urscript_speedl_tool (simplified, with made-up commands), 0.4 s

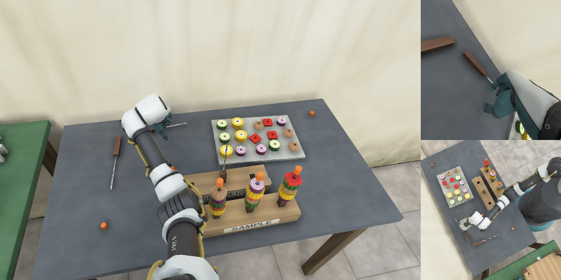R -143 743 660, 27 96 -2, -34 11 94, 16, tips 15 25 124, 15 69 125, 6 44 74, -10 40 66, -21 39 60. Base. Camera 791, 3 76 65, 100 -4 0

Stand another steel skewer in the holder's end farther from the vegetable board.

speedl(in_tool([0.055, 0.099, -0.044, -0.14, 0.66, 0.05]), a=5)
rq_move(212)
set_thumb([0.000, 0.000, 0.000])
set_index([0.000, 0.000, 0.000])
set_middle([0.000, 0.000, 0.000])
set_ring([0.000, 0.000, 0.000])
set_little([0.000, 0.000, 0.000])
set_base([0.000, 0.000, 0.000])
